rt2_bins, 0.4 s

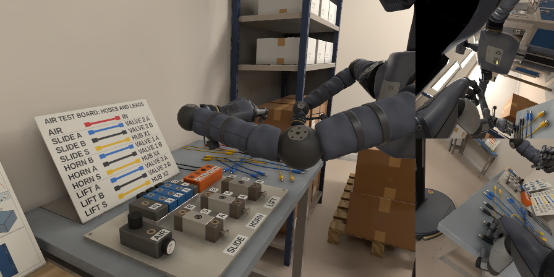R 311 -370 835, 0 0 -100, 27 96 0, 14, tips 17 27 106, 18 67 107, 6 44 75, -10 40 66, -22 39 60. L 474 18 1052, -45 -72 -52, 77 -2 -64, 13, tips 18 -27 106, 17 -67 107, 6 -43 74, -9 -40 66, -21 -39 60. Base. Camera 449 938 1251, 18 -95 -25, -98 -19 0

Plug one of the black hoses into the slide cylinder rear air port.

0 128 128 128 128 128 128 234 128 131 128 128 125 128 128 128 128 128 128 128 128 128 128 128 128 128 128 128 128 222 128 128 128 128 128 128 128 128 128 128 128 128 128 128 128 128 128 128
